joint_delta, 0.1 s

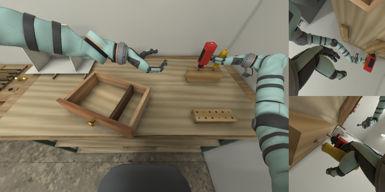R joints 53 46 16 53 131 -97 -119, 676 -398 153, 92 29 -25, -28 96 6, 49, tips 13 9 104, 18 71 105, 4 70 105. L joints 128 58 -116 110 42 34 -62, 496 -54 264, 58 -82 0, 75 53 38, 40, tips 13 -13 104, 20 -66 105, 5 -65 105. Torso joints 193. Base. Head 0 42. Camera 174 -1 464, 60 0 -80, 0 -100 0

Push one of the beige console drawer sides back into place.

R500500500500500500500503t500498500i500501500m500502500 L500500500500500500500501t500500500i500500500m500500500 B500500500
